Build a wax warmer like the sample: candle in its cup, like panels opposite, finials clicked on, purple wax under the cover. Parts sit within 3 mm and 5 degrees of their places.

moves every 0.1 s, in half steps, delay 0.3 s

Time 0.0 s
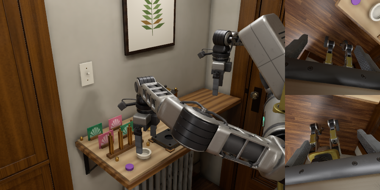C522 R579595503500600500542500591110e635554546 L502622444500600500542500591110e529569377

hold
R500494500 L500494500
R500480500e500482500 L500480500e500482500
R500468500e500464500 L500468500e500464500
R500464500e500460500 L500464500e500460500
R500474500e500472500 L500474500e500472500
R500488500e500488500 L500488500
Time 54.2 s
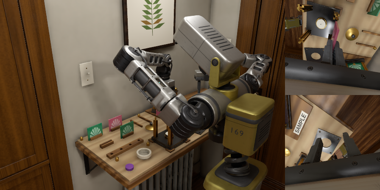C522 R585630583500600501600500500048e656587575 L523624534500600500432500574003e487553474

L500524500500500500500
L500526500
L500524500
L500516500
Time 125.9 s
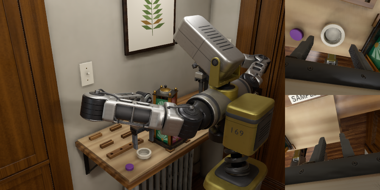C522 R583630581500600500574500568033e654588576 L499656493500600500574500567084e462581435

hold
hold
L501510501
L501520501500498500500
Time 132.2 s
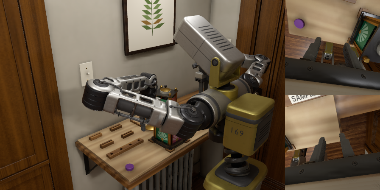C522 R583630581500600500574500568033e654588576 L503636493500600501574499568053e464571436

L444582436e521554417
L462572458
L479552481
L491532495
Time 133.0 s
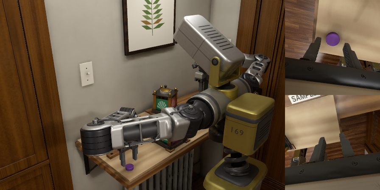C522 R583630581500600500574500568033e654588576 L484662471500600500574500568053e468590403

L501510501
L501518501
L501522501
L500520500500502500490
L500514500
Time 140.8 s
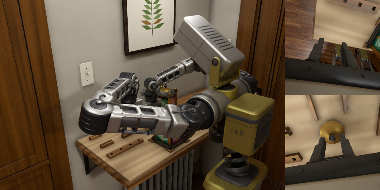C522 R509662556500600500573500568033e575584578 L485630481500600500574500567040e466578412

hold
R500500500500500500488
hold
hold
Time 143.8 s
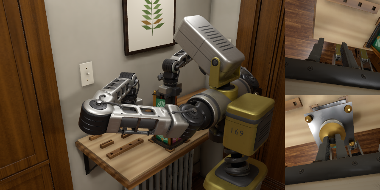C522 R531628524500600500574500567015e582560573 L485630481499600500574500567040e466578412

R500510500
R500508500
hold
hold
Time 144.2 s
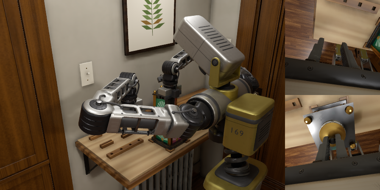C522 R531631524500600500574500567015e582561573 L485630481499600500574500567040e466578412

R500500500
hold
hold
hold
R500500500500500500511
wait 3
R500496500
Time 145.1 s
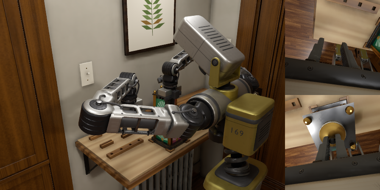C522 R531631524500600500574500567024e582561573 L485630481500600500574500567040e466578412

R500484500
R503472503
R513472515
R528478531500500500514
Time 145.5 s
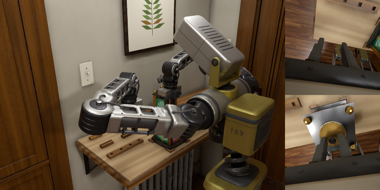C522 R531631524500600500574500567026e582561573 L485630481499600500574500567040e466578412

R551490557
R568498577e601516540
R579500588e619524538
R582500591e625534529
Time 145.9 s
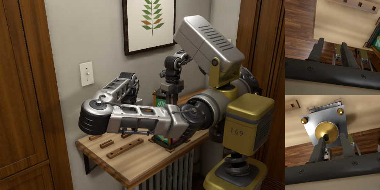C522 R534626528500600500574500567035e587560575 L485630481500600500574500567040e466578412

R582500591e628542519
R581500592500498500500e626548506
R581500592e617552496
R577504585e603552488
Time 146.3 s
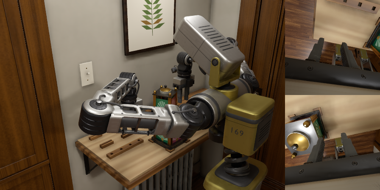C522 R550625546500600500574500567040e611565583 L485630481500600500574500567040e466578412

R561510566e576542485
R542516546
R518522525
R505524510
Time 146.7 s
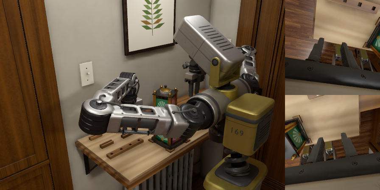C522 R568626567499600499573501568040e637576583 L485630481500600500574500567040e466578412

R501516501
R500504500
hold
hold
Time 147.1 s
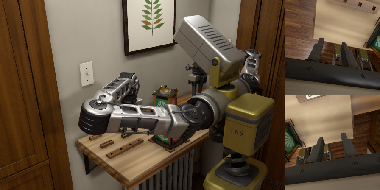C522 R572630571500600500573500568040e644581581 L485630481500600500574500567040e466578412

hold
hold
hold
hold
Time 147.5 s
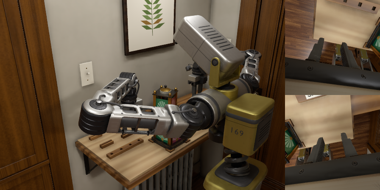C522 R572631571500600500573500568040e644581581 L485630481500600500574500567040e466578412

hold
hold
hold
hold
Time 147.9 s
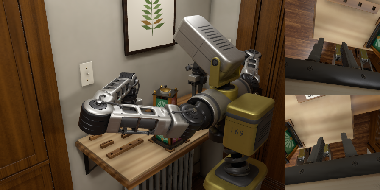C522 R572631571500600500573500568040e644581581 L485630481499600500574500567040e466578412

done
